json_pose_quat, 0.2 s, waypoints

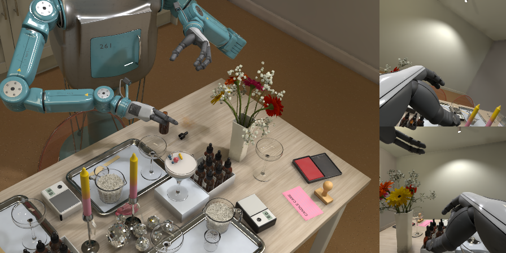R 567 15 930, 27 82 -50, 87 0 49, 45, tips 15 5 124, 16 87 125, 6 44 74. L 553 65 1143, 48 -82 -32, -88 -44 -17, 75, tips 15 -3 125, 21 -91 126, 4 -94 125. Camera 1613 -579 1987, -63 41 -67, 47 88 9
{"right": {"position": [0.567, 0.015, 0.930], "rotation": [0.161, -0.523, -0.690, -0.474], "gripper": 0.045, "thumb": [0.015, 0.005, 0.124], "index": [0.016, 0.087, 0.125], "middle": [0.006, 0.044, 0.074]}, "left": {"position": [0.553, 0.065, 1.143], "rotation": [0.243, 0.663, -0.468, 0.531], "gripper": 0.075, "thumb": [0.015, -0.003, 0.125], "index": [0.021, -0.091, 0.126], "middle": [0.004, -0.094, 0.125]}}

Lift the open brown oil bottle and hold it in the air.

{"right": {"position": [0.563, 0.024, 0.916], "rotation": [0.166, -0.536, -0.707, -0.431], "gripper": 0.030, "thumb": [0.015, 0.017, 0.124], "index": [0.016, 0.075, 0.125], "middle": [0.006, 0.044, 0.073]}, "left": {"position": [0.550, 0.030, 1.109], "rotation": [0.234, 0.625, -0.511, 0.542], "gripper": 0.070, "thumb": [0.015, -0.009, 0.125], "index": [0.021, -0.089, 0.127], "middle": [0.004, -0.093, 0.125]}}
